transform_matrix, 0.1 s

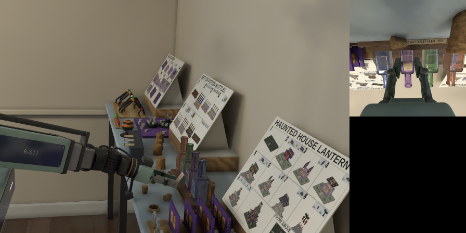R 631 334 861, 94 0 -35, 0 100 0, 32. Base. Camera 315 -989 1429, 22 94 -25, 98 -21 5
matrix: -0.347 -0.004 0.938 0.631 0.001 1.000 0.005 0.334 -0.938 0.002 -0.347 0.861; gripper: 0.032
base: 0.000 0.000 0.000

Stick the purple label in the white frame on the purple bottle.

matrix: -0.340 -0.003 0.940 0.642 -0.001 1.000 0.003 0.331 -0.940 0.000 -0.340 0.860; gripper: 0.030
